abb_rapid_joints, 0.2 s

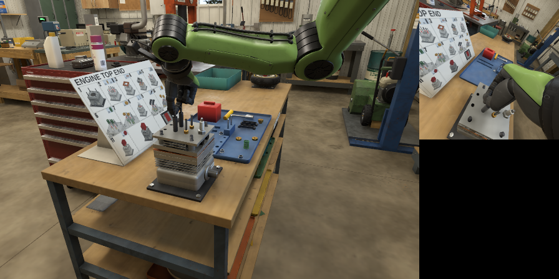R joints 4 39 98 -105 112, 417 -500 1021, 19 -8 -98, -36 -93 1, 0, tips 20 42 119, 17 52 120, 6 45 63, -10 43 55. Torso joints 899. Base. Camera 334 155 1240, -1 -91 -42, -100 1 -1
MoveAbsJ [4.0,39.4,98.0,-104.5,111.5], vmax, fine, tool0;
g_MoveTo 0.0;
Set_thumb [20.3,41.8,119.0];
Set_index [17.2,52.1,120.3];
Set_middle [6.4,44.9,62.8];
Set_ring [-9.9,43.3,55.3];
Set_torso [898.7];
Set_base [0.0,0.0,0.0];

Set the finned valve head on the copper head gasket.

MoveAbsJ [3.6,39.3,97.9,-104.5,111.7], vmax, fine, tool0;
Set_thumb [16.7,45.7,118.5];
Set_index [17.8,47.9,119.1];
Set_middle [6.4,45.0,63.0];
Set_ring [-9.9,43.3,55.2];
Set_base [-0.2,0.0,0.0];
